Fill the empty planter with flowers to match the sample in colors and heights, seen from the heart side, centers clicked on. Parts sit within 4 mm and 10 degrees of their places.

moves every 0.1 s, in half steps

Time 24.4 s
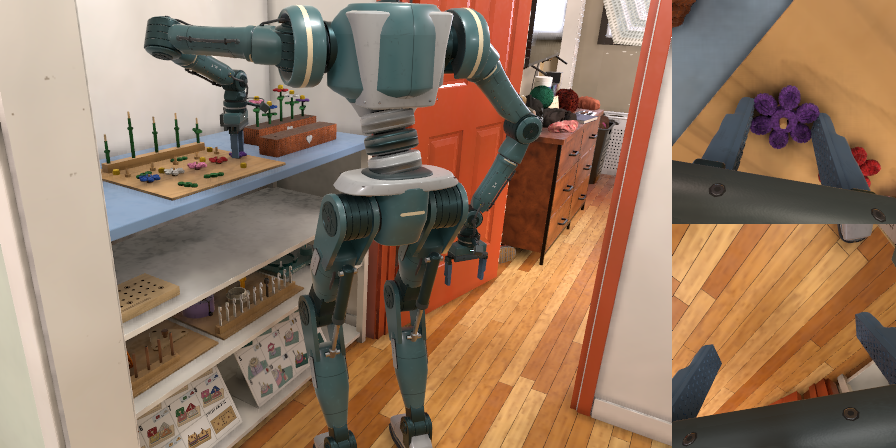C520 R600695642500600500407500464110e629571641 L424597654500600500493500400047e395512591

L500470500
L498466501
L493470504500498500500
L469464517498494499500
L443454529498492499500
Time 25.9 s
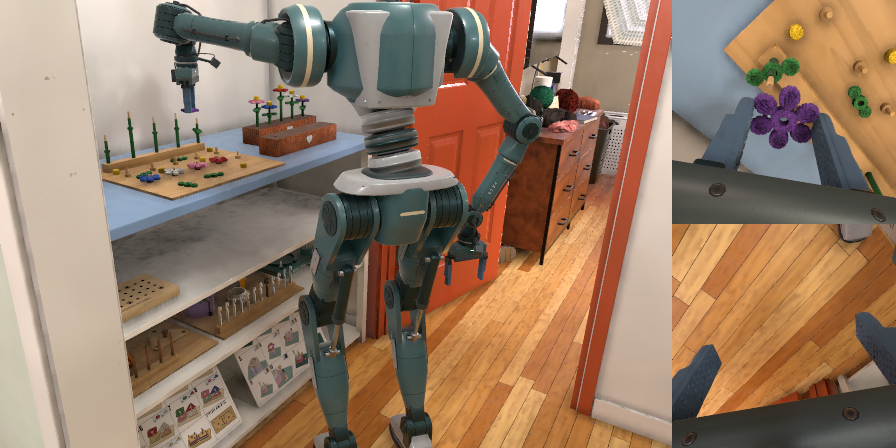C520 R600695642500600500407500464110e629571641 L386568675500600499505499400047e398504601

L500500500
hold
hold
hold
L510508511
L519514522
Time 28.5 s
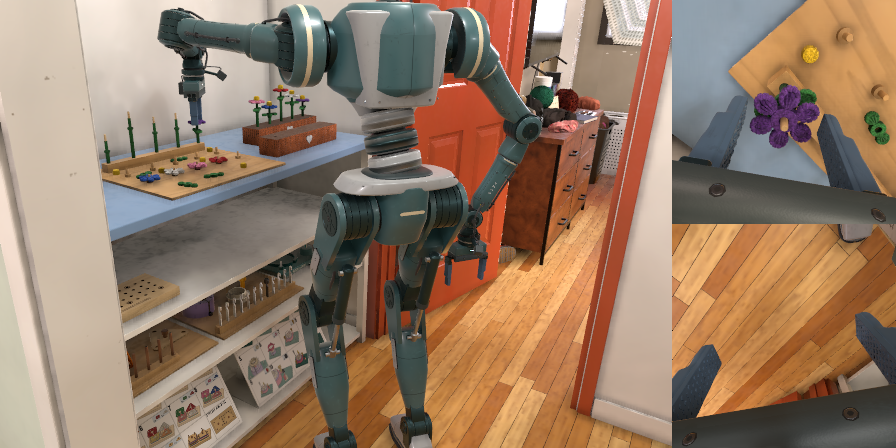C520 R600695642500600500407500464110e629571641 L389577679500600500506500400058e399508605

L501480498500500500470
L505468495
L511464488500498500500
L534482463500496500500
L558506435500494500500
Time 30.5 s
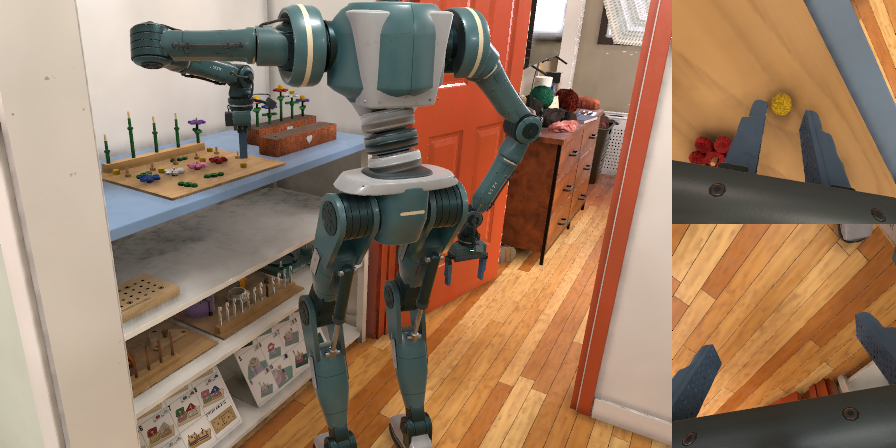C520 R600695642500600500407500464110e629570641 L432592628500600500518500402028e395515566

L498528501
L498532499
L498528499
L500518500
L500510500
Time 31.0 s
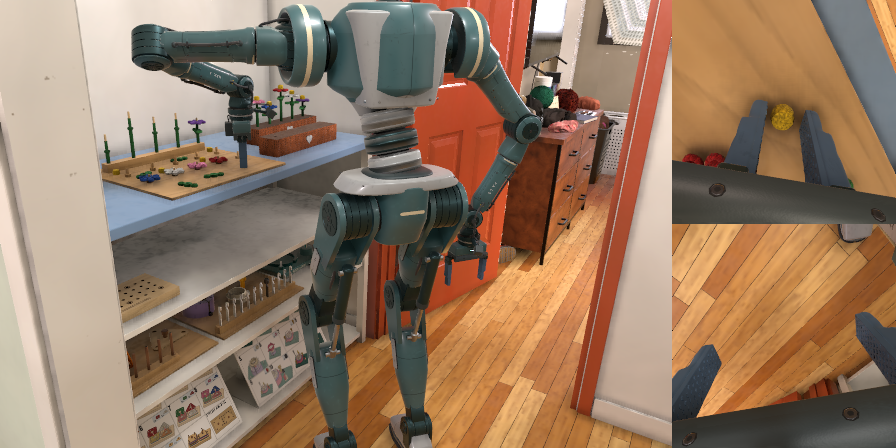C520 R600695642500600500407500464110e629570641 L432598628500600500518500402028e395516568

hold
hold
hold
L500500500500500500472
hold
hold
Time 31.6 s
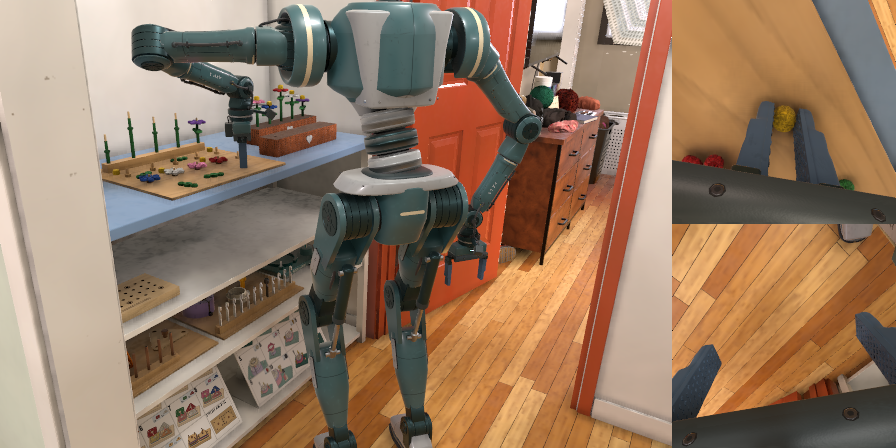C520 R600695642500600500407500464110e629570641 L432599628500600500518500402018e395516568

hold
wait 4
L500492500
L499482502
L494472509500498500500
L483468518499496502500
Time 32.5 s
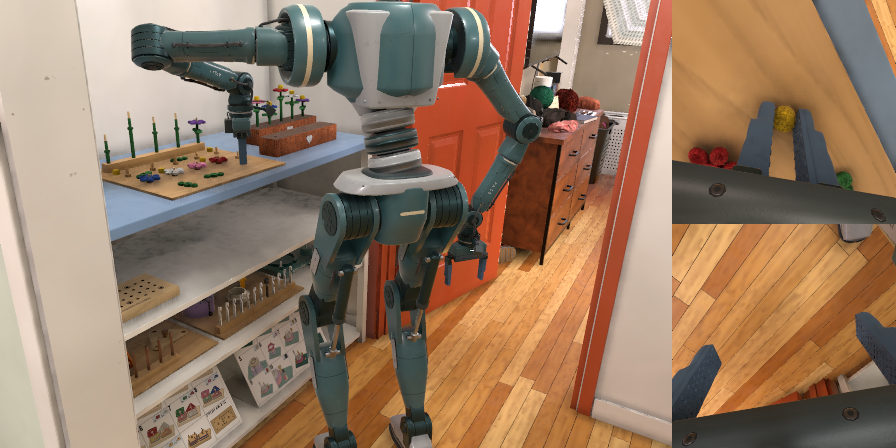C520 R600695642500600500407500464110e629570641 L432595629500600500519500402017e395516567

L460464541499494502500
L439464561500492500500
L427462574500492500500
L424460577500492500500
L424460579499492502500
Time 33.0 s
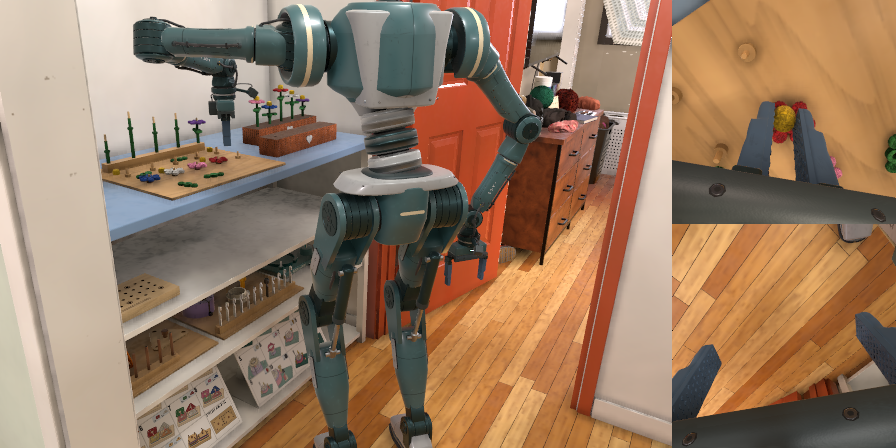C520 R600695642500600500407500464110e629570641 L417585645500600500525500403017e394513575

L422460579499492502500
L422460579499494502500
L422460579502494501500
L425462575502492501500e509480568
L430464571499492502500
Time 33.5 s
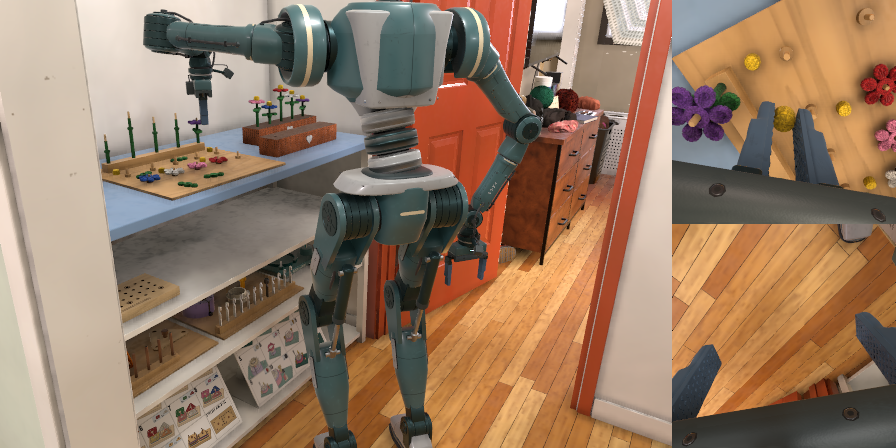C520 R600695642500600500407500464110e629570641 L397574666501600500532499405017e396509591

L444470558499494502500
L461480539501496502500
L478490519
hold
hold
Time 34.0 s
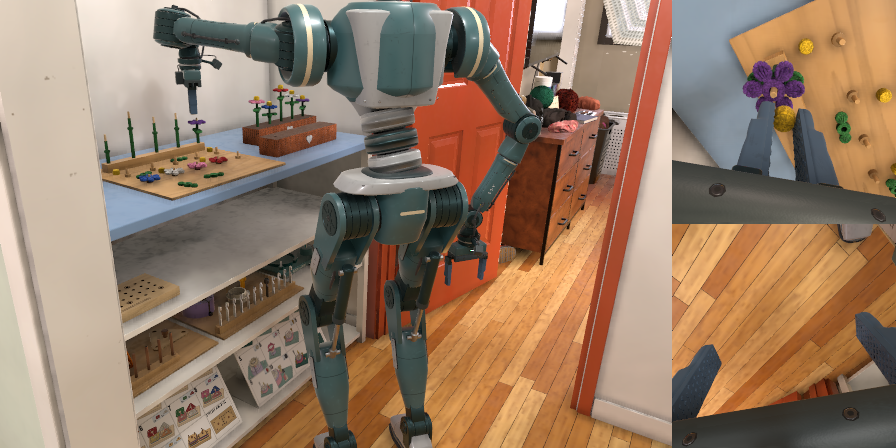C520 R600695642500600500407500464110e629570641 L388569675500600500535500406017e398507601

hold
hold
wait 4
L505506514
L508512525
L507514520
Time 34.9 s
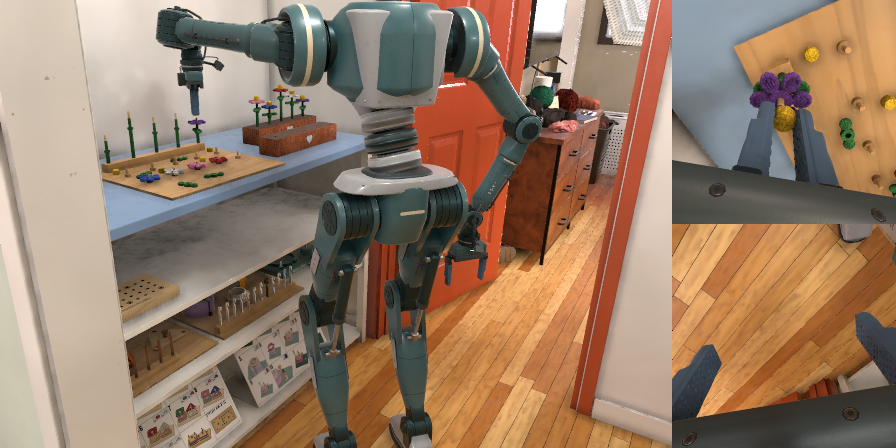C520 R600695642500600500407500464110e629570641 L389571678500600500535500406017e399507603

L504512509
L499508502
L500508500
L500510500
L501512498
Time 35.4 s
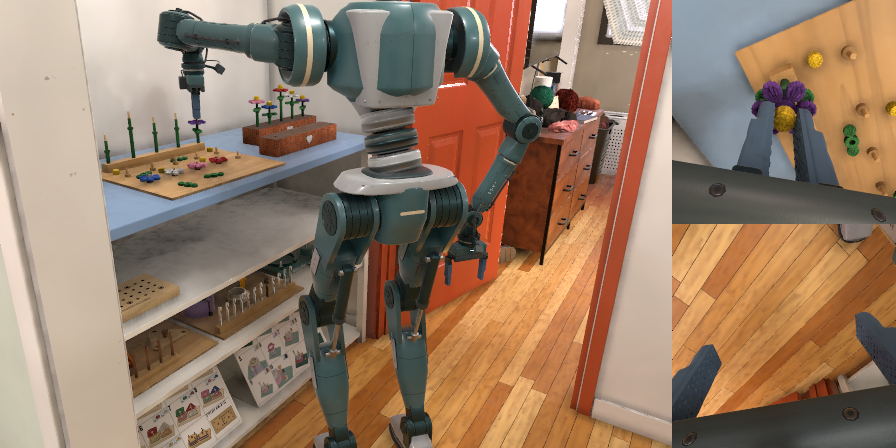C520 R600695642500600500407500464110e629570641 L389574679500600500535500406017e399508605

hold
L500502500
hold
hold
L500508500
L500516500
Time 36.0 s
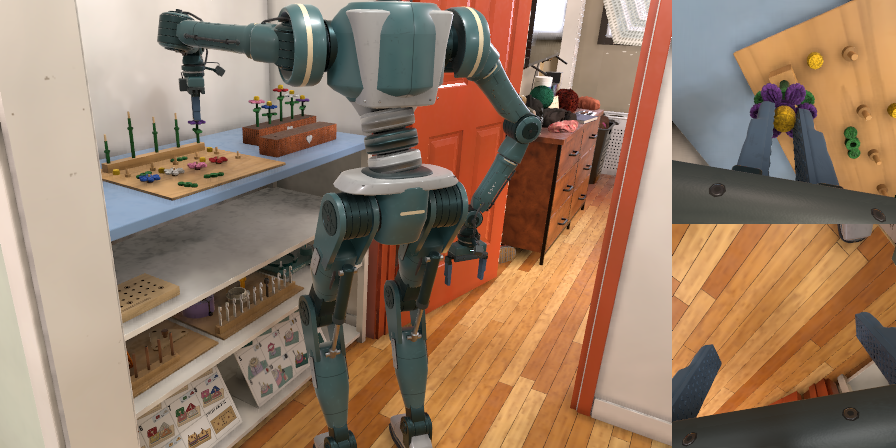C520 R600695642500600500407500464110e629570641 L389575679500600500535500406017e399509605

L500516500
L499518498
hold
L499514498
L499506498
L499496498
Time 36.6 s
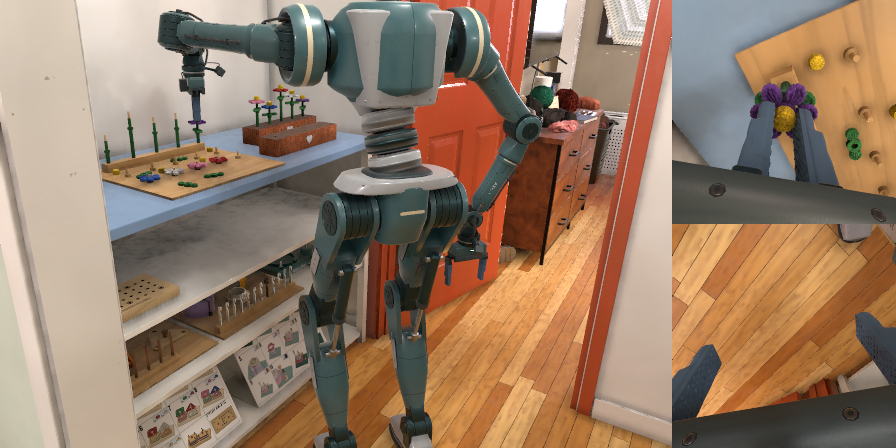C520 R600695642500600500407500464110e629571641 L389575679500600501535501406017e399509605

L499484498
L501472498
L500464500
L500464500
L502466501498506499500
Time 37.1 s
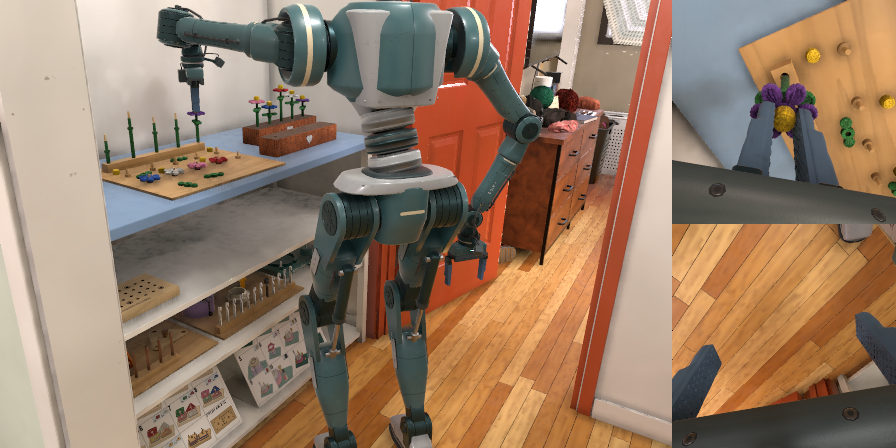C520 R600695642500600500407500464110e629570641 L389567679500600500534500406017e399507604

L511474505498514499500
L541478517500522500500
L575480530501528498500e511482521
L602480539501532498500
L616484545500534500500
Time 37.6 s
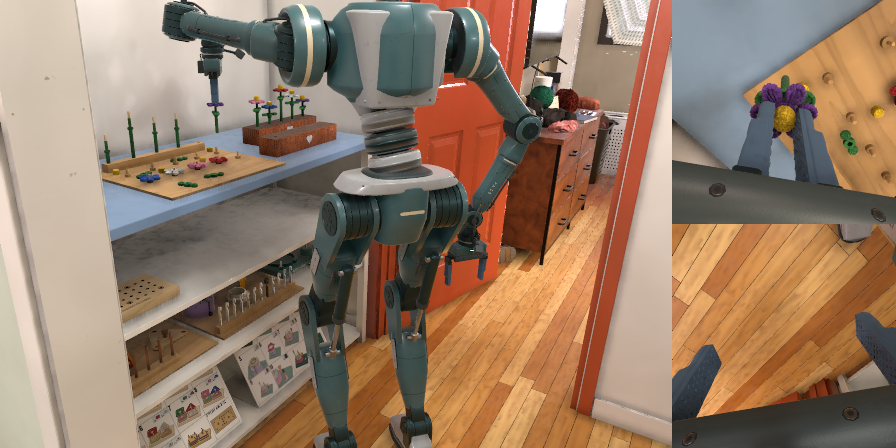C520 R600695642500600500407500464110e629570641 L407562685500600500511500401017e401503609

L622484546500536500500
L622484546500536500500
L621484544501534498500
L621484544501534498500e546484563
L616484545500534500500
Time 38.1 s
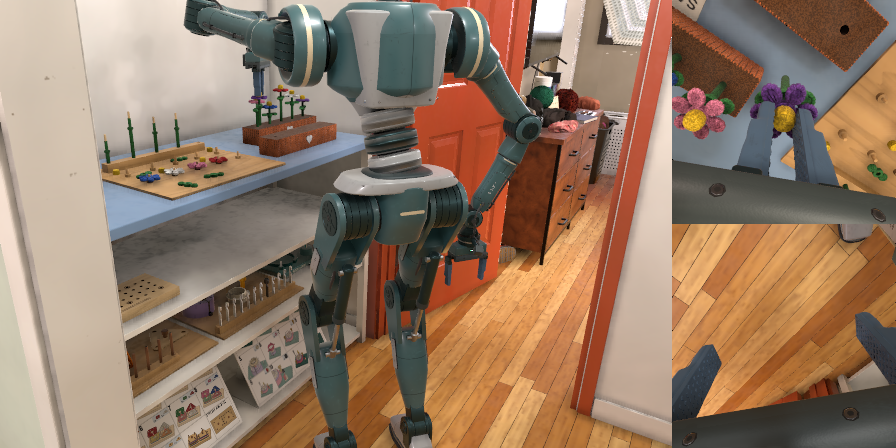C520 R600695642500600500407500464110e629570641 L439557696500600500478500402017e411500624

L611486543500532500500
L589490531501526498500
L562492522501518498500
L530496512
L509498504500502500500
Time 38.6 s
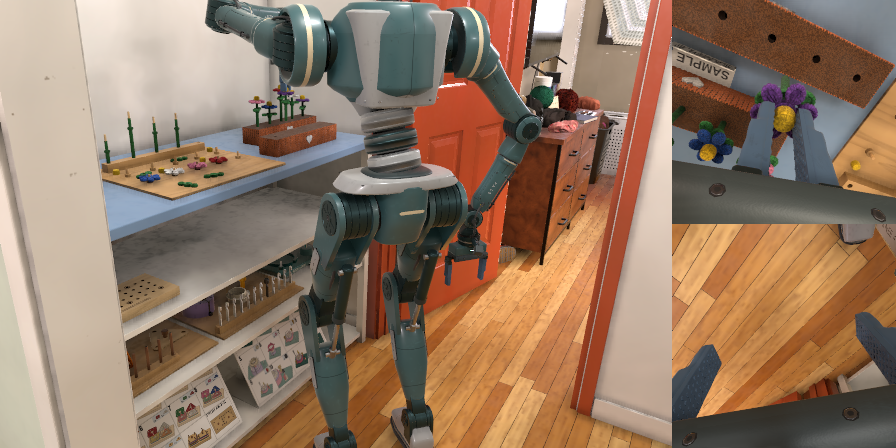C520 R600695642500600500407500464110e629570641 L456555702500600499462499407017e422499636

hold
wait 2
B502497497
B508491487
B517482474
B524475463
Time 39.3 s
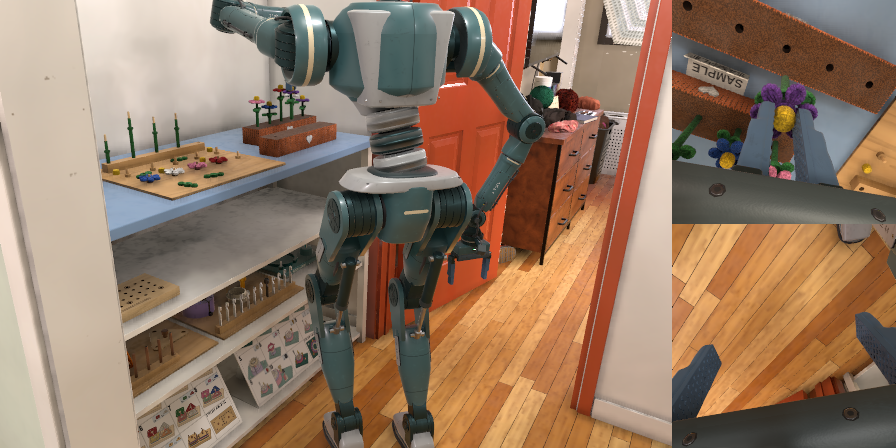C520 R604695643500600500406500467110e633570642 L463555709500600500459500409017e426499644

B526472459
B524474461
B519479470
B511488483
hold
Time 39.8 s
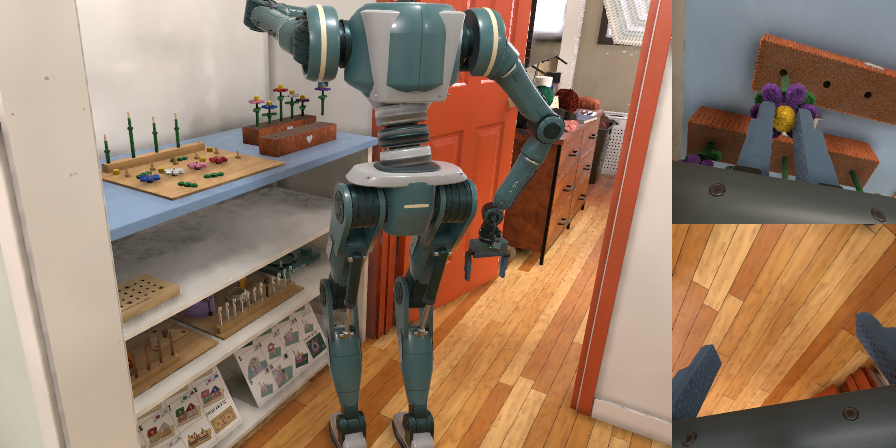C520 R618695649500600500402500479110e646570644 L486555732500600499448499415017e441499671

L497498497502500499500
hold
hold
hold
hold
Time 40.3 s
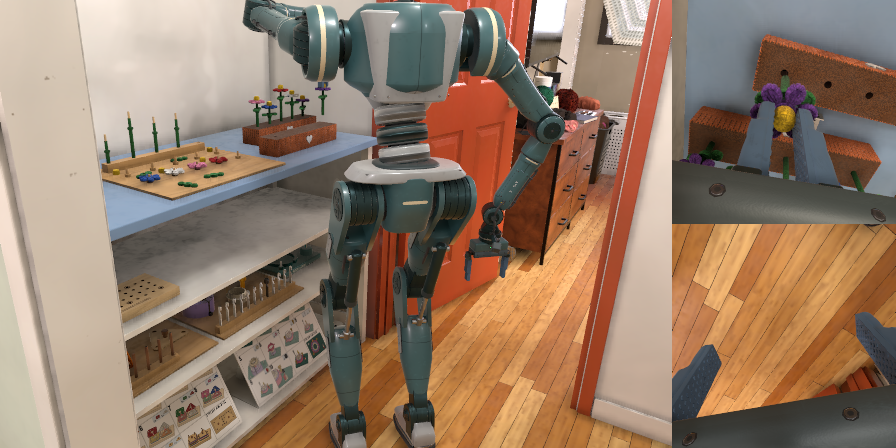C520 R618695648500600500402500479110e646570643 L486555731500600500448500415017e441499670

hold
L498512499502500501500
L496526501502500499500
L496530501
L498526501
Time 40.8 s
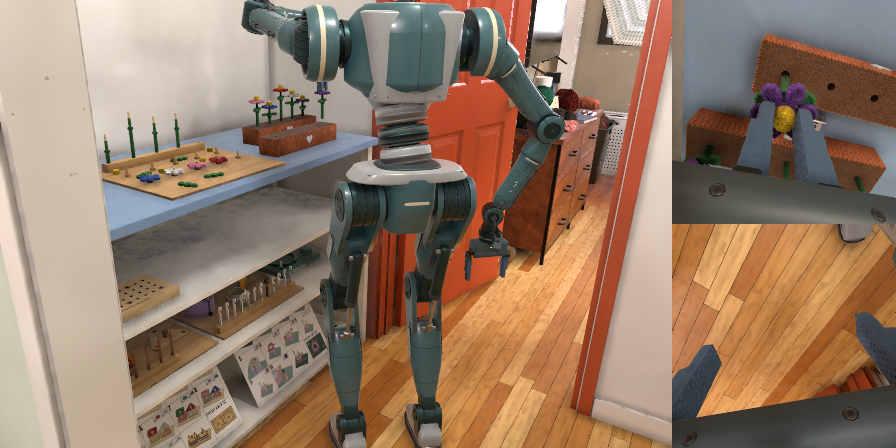C520 R618695648500600500402500479110e646570643 L485559731501600501448501415017e440501670

L500522500
L498518499
L498516499
L500516500
L501518498
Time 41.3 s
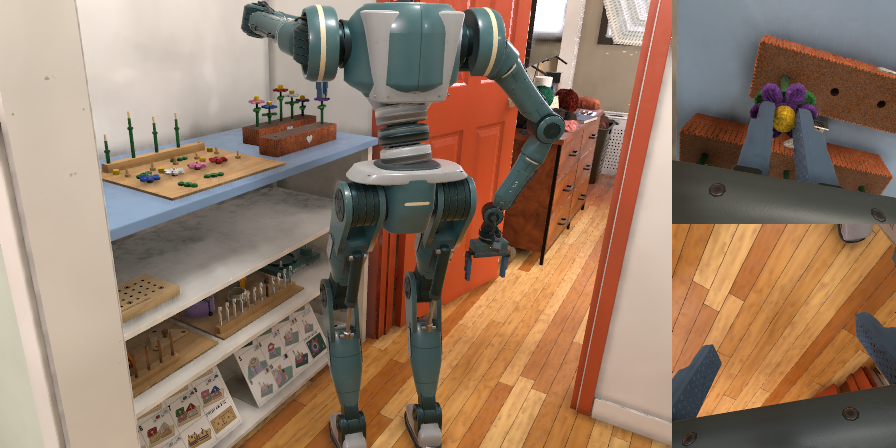C520 R618695648500600500402500479110e646570643 L485564731501600501448501414017e439503670

L501518498
L500510500
hold
hold
L500512500
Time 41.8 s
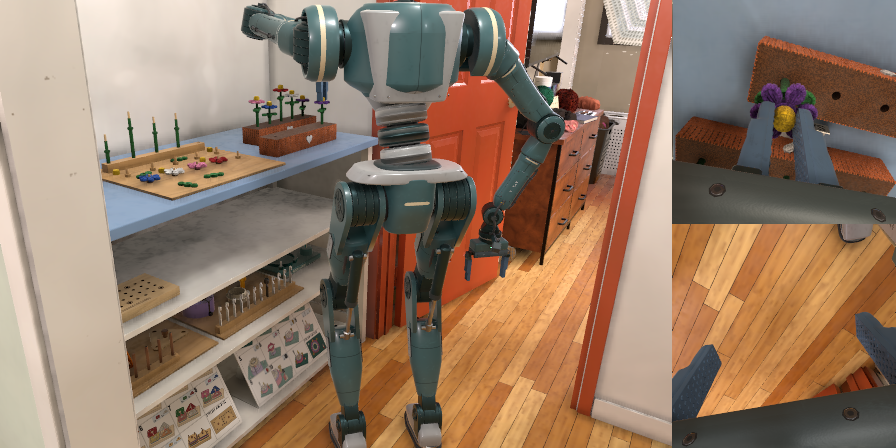C520 R618695648500600500402500479110e646570643 L485567731501600501448501414017e439504670

L500522500
L500524500
L500514500502500501510
L500506500
L500502500500500500500
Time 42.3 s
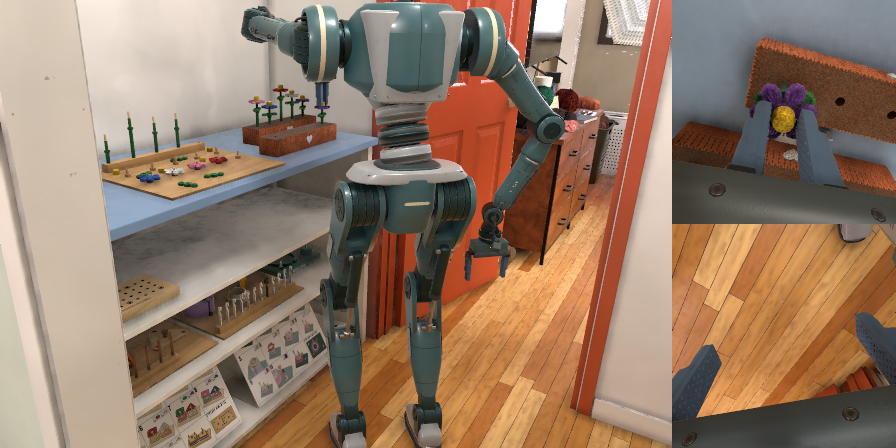C520 R618695648500600500402500479110e646570643 L485571731501600502448502414027e439506671

hold
L500498500
L500484500
L500470500
L501466498500494500500
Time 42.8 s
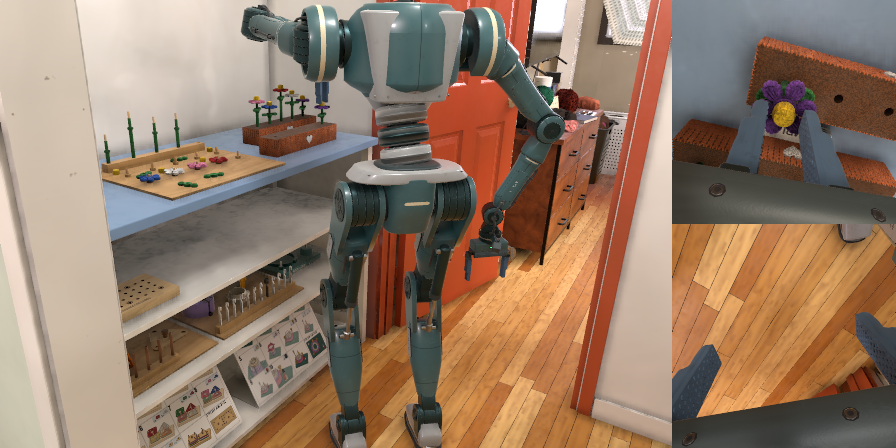C520 R618695648500600500402500479110e646570643 L485568731501600501448502414027e439505670

L498470493500486500503
L486482474498466499500
L474496450498448499500
L461520428498434499500e444492452
L456542416498428499500
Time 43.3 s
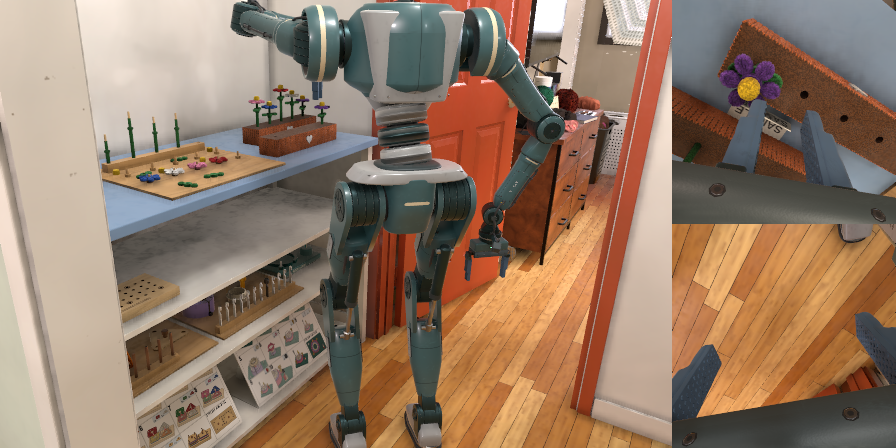C520 R618695648500600500402500479110e646570643 L480565722500600501482501402030e431502664

L454550414498430499500
L459548419498434499500
L469538436498448499500
L479526455498464499500
L489514479498482499500
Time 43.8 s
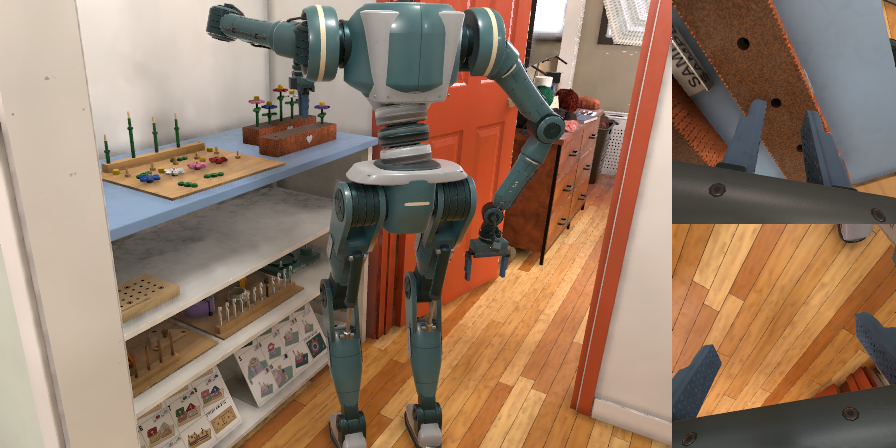C520 R618695648500600500402500479110e646570643 L470576703500600500533500406030e418505650

hold
L500500500
hold
B499501501
B497504505
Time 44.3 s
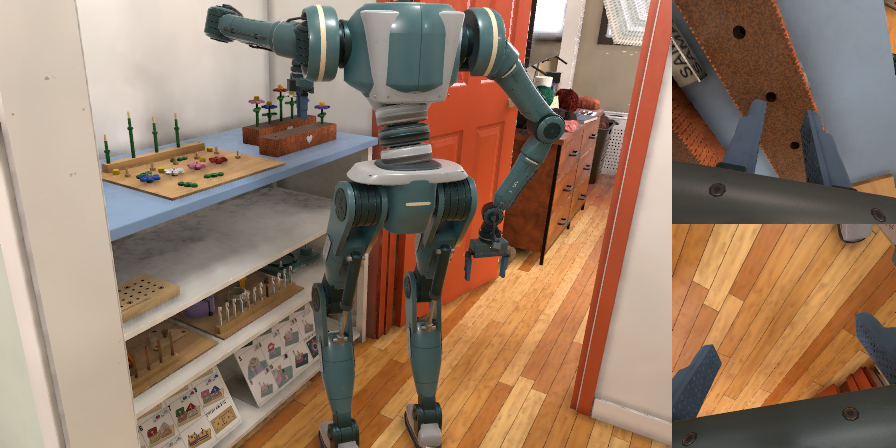C520 R617695648500600500402500478110e646570643 L469577702500600500536499407030e418505649

B492511514
B485518525
B479525534
B476529539
B474531543
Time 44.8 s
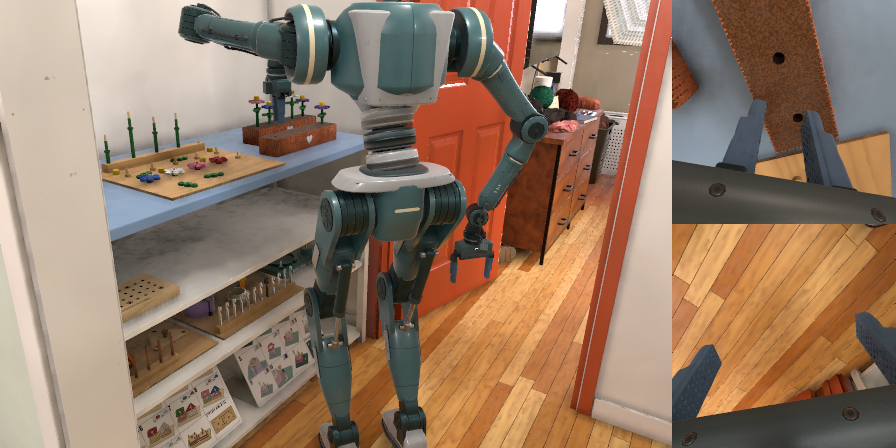C520 R603695645500600500405500468110e634570643 L449577682500600500546500411030e406505627

B473532544
B474531542
B478527537
B482522530
B488515521
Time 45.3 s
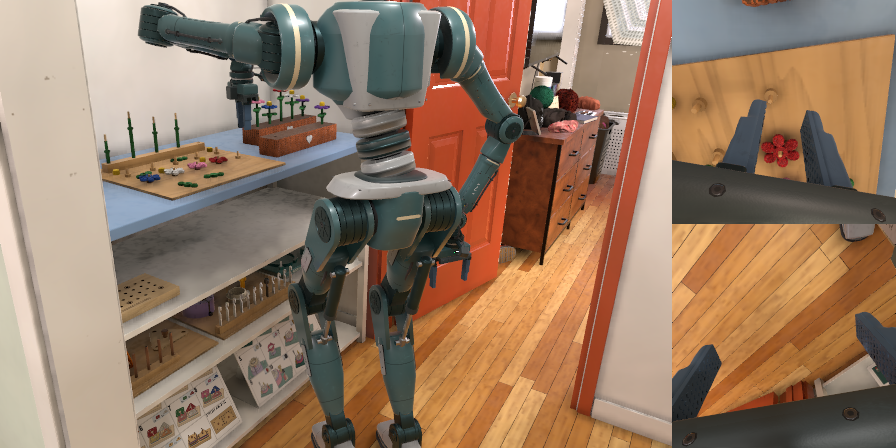C520 R586695638500600500411500455110e616570640 L429577653500600500558500418030e393505591

B494508511
hold
hold
hold
hold
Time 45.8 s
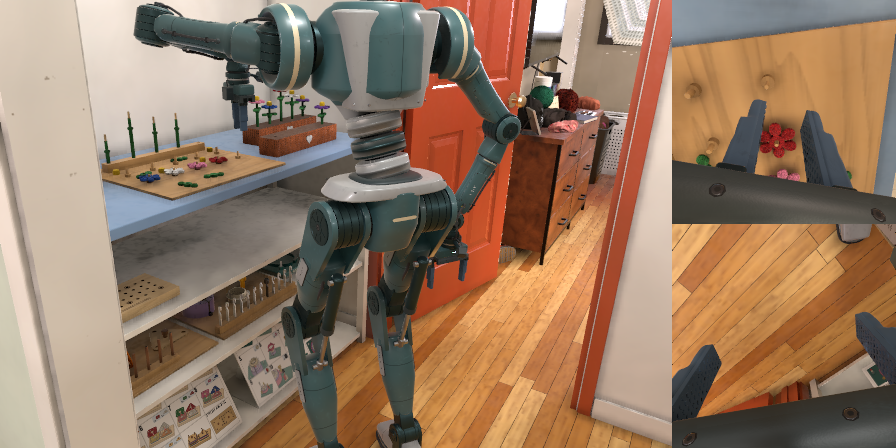C520 R585695637500600500411500454110e614570640 L427577651500600500558500419030e391505587

hold
hold
L499502496
L496508476
L490516450
L484524419
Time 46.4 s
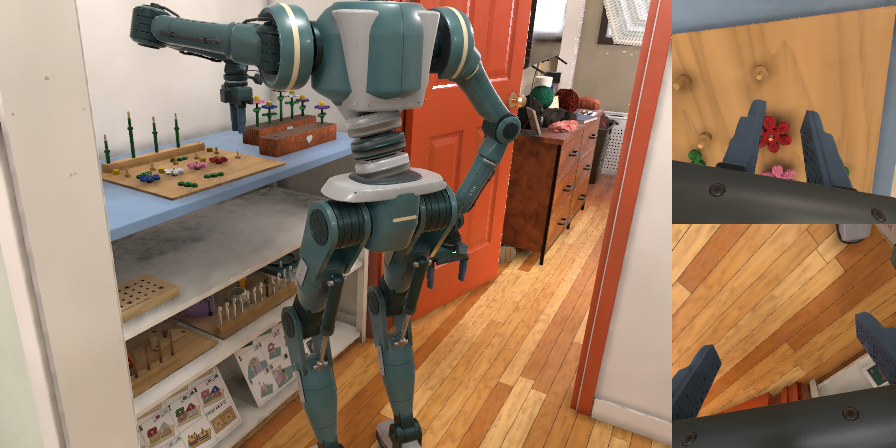C520 R585695637500600500411500454110e614570640 L426579646500600500558500419030e390506582

L477532397
L476536386
L478536385
L480534387
L478532393
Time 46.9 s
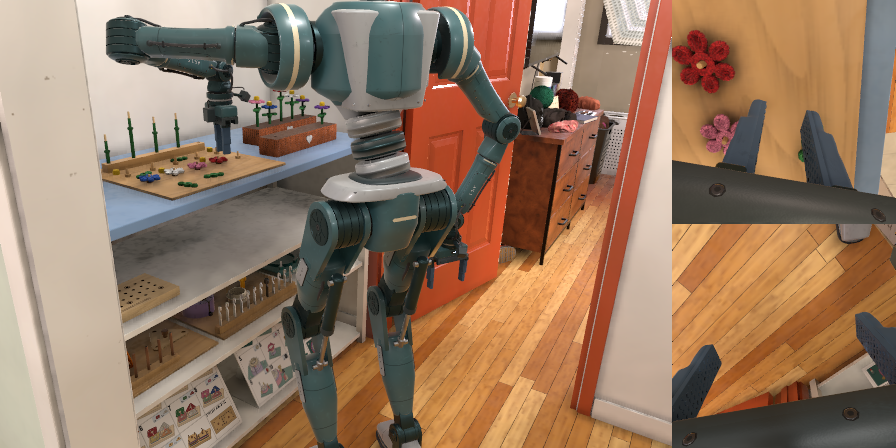C520 R585695637500600500411500454110e614570640 L420588617500600500559500419030e387513552

L483526415
L488518441
L493510471
hold
L500500500
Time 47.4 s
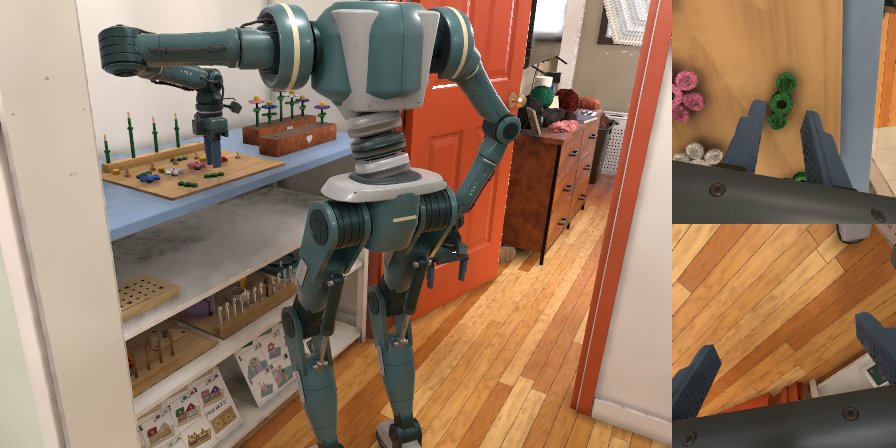C520 R585695637500600500411500454110e614570640 L417592604500600500558500419030e391516536

hold
hold
hold
L498514501
L496528501500498500500
L498532499
